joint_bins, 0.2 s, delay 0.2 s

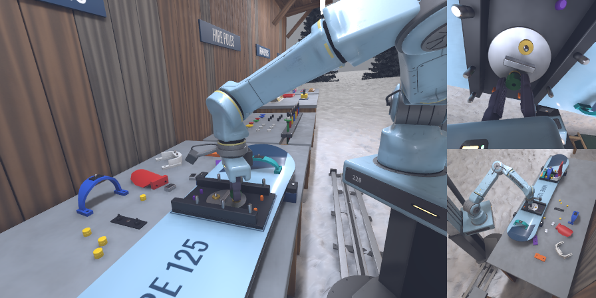R joints -38 64 -68 104 46 75 111, 574 -26 78, 1 -1 -100, -12 -99 0, 24. Torso joints 568. Base. Camera 715 425 325, -25 -92 -30, -96 28 -7

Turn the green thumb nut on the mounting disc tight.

126 132 122 129 130 135 152 0 128 128 128 128
